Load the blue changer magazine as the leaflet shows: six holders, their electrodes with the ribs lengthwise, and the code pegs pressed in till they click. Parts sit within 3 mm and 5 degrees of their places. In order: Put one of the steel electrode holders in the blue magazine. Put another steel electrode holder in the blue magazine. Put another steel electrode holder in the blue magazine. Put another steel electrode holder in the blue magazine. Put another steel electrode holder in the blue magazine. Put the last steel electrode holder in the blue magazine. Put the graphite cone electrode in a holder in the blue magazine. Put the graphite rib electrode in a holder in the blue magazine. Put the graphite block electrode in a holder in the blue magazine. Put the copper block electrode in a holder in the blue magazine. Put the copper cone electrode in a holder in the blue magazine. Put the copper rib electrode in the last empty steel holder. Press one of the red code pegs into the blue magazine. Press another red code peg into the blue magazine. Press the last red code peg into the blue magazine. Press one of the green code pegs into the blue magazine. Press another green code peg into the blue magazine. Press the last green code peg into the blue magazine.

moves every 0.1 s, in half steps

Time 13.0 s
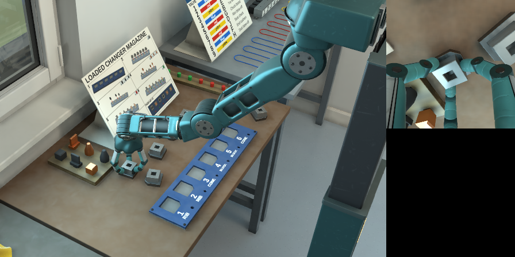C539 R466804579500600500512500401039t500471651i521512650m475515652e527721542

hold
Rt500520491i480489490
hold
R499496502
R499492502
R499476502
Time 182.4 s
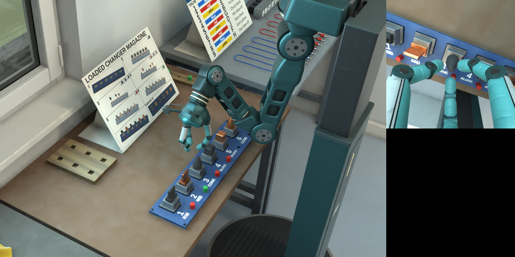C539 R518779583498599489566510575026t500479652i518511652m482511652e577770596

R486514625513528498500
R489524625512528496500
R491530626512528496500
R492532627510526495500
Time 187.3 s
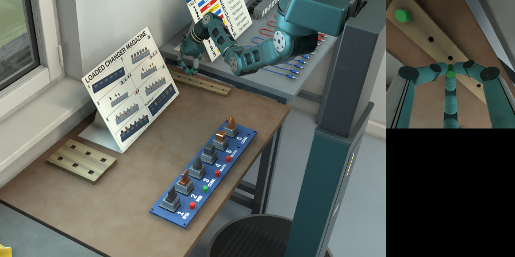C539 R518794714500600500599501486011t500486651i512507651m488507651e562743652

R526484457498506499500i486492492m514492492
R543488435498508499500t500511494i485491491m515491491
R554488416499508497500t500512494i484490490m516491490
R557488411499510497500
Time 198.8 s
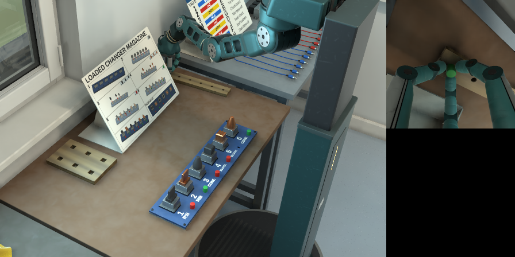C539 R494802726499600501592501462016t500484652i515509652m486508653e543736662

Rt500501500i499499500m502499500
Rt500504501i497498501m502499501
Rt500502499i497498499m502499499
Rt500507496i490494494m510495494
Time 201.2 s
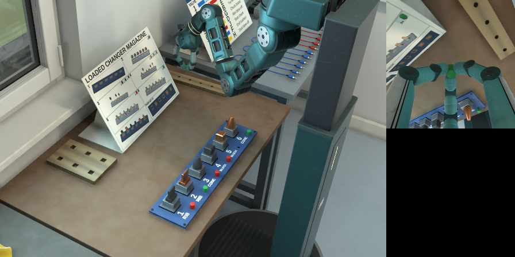C539 R514772687498600500599501488010t500487651i512507651m489507651e555758641

hold
hold
R499500502498498499500
R500500500
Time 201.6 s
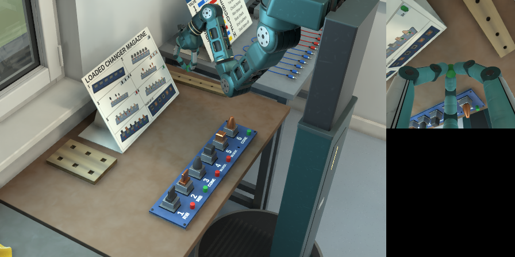C539 R514771686499600499599501490010t500487651i512507651m489507651e555758641

hold
B499500500
B493500500
B482500500
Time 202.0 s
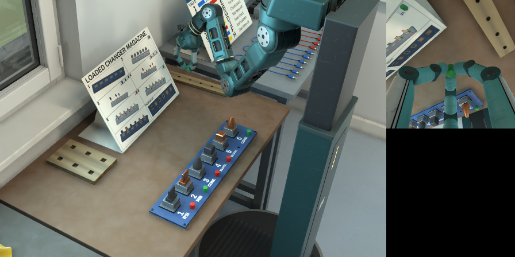C539 R514772685499600498600501490010t500487651i512507651m489507651e556758641

B469500500
B457500500
B447500501
B440500501
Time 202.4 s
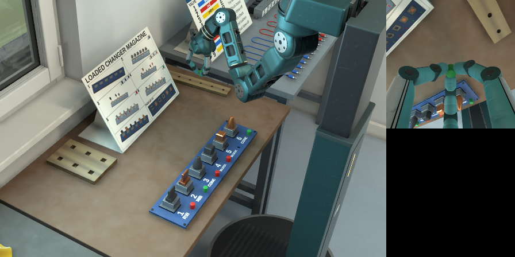C539 R528771677499600498600501490010t500487651i512507651m489507651e570758633

B435500501
Ri484491490m514492492 B433500500
B433500500
B437500500
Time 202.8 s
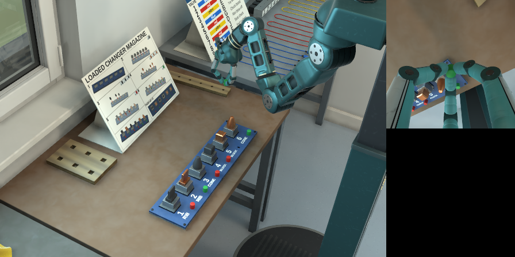C539 R552771662499600498600501490010t500487651i512507651m489507651e593758618

B443500501
B453500501
B464500500
B476500500
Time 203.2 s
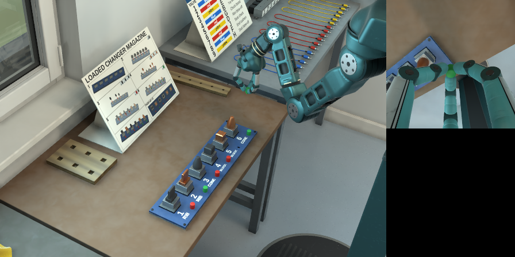C539 R570771651499600499600501490010t500487651i512507651m489507651e611758608

B489500500
hold
hold
hold
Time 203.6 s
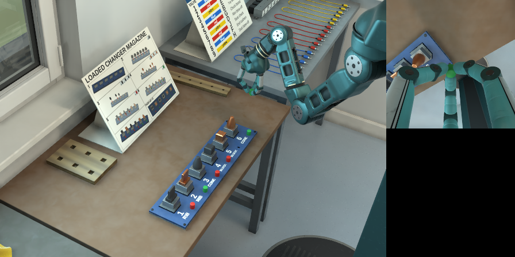C539 R571771650499600498600501490010t500487651i512507651m489507651e613758606

hold
hold
R496510479500490500500
R490526456501480498500
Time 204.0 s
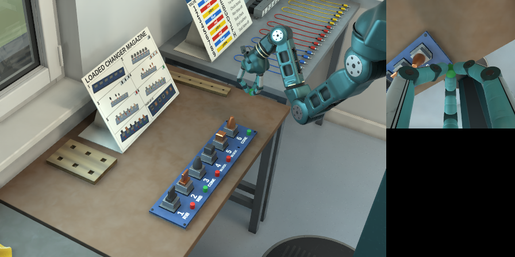C539 R571772649499600498600501493010t500487651i512507651m489507651e613758606

R482542426503468499500
R478552402502458501500
R479558389500452500500
R480560387500450500500
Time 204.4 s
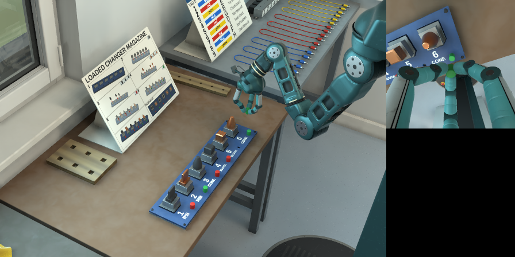C539 R567782631500600500598500520010t500487651i512507651m489507651e616765592

R474562397500452500500
R466562413500456500500
R471556444500470500500t500510495i483491489
R483546471499484502500
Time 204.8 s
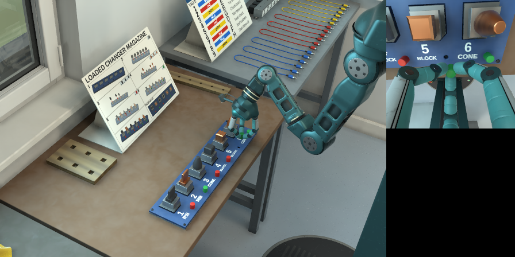C539 R562794613500600501587499549010t500487651i512507651m489507651e619768581

R495528490497494501500
R498510499
hold
hold
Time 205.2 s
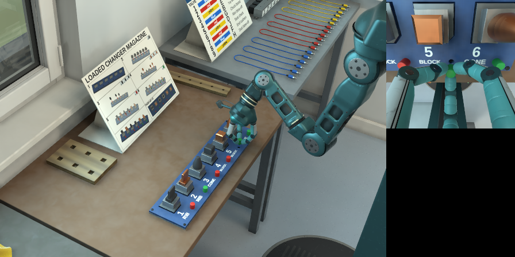C539 R561798612500600500586500551010t500487651i512507651m489507651e620769580

R500510500502500504500
R501522503
R501526503502500504500
R502522501
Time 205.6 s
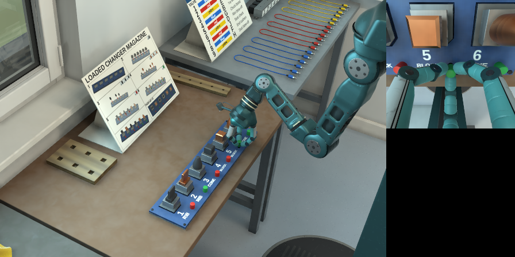C539 R561801612498600501586501551010t500487651i512507651m488507651e622769579

R500520500
R500524500
R500522500
hold
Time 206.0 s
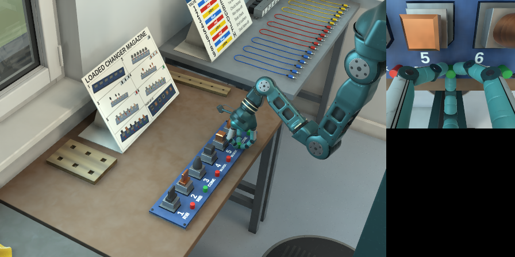C539 R561804612497600502586502551010t500487651i512507650m489507650e623769578

hold
R500504500
R500498500
R499498502
R500498500
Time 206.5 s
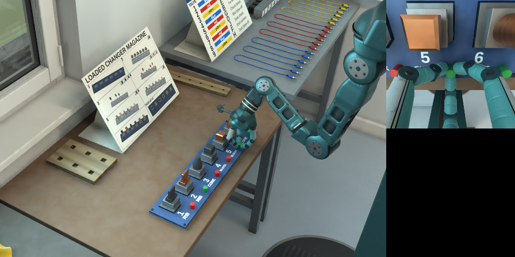C539 R561803612498600501586501551010t500487651i512507650m488507651e622770578

R500498500
hold
Rt500508496i487494492m510493494
Rt500503499i496498498m504498498
R499500502t500499500i501500500m499500500
Rt500499500
R500496500t500498500i501501500m499501500
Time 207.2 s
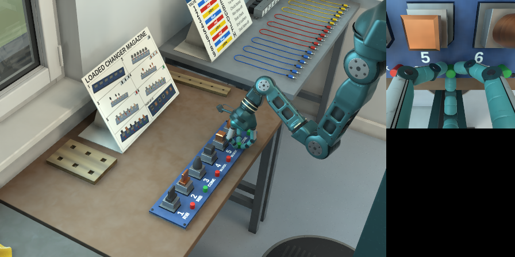C539 R561803612498600501586501551014t500485651i513508651m487508651e622769578

R500480500t500498500i502501500m498501500
R500460500t500494500i505503500m495503500
R500440500t500488501i511506501m489506501
R500432500t500483501i515509501m485509501
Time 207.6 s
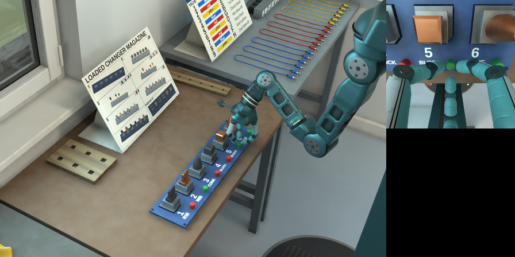C539 R561796612497600501586502551026t500478652i518511651m482510651e620769580

R500438500t500485501i513508501m487508501
R500452500
R500474500
R500492500i502501500m498501500
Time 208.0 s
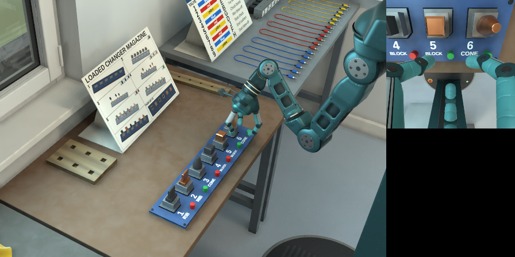C539 R561786612497600501586502551055t500463653i531518652m469518652e616767584

hold
R500500500
R501496498t500498500i502501500m498501500
R507482497501500510500t500492500i507504500m493504500
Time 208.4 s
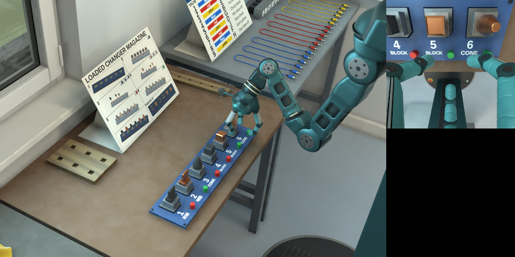C539 R561785612497600501586502551059t500462653i533519652m467519652e616767584

R510462495502500523500t500489500i510506500m490506500
R519442493504500535500
R523430489504500543500
R521436489505500538500
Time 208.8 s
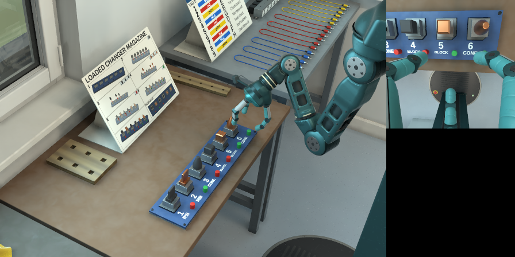C539 R564772610471596504583522551079t500452653i542524652m459524652e622769581

R514454492504500528500
R507476497501500514500
hold
hold
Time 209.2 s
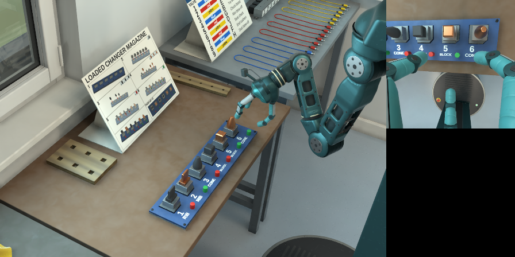C539 R565768609463593505580530552080t500452653i542524652m458524652e625770580

R498502499500500500500
R500500500
hold
hold
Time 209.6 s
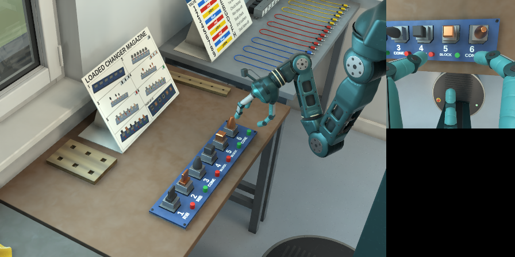C539 R565768609462593505580530552080t500452653i542524652m458524652e625770580

hold
hold
hold
hold
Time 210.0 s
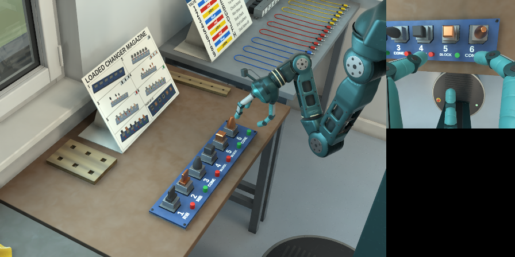C539 R565768609463593505580530552080t500452653i542524652m458524652e625770580

hold
hold
hold
hold
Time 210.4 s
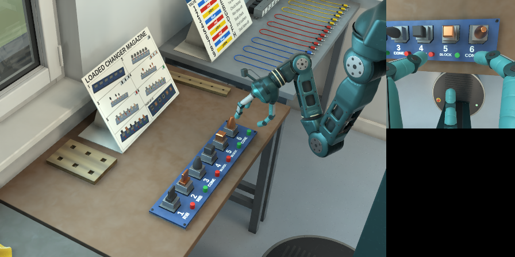C539 R565768609463593505580530552080t500452653i542524652m458524652e625770580

done
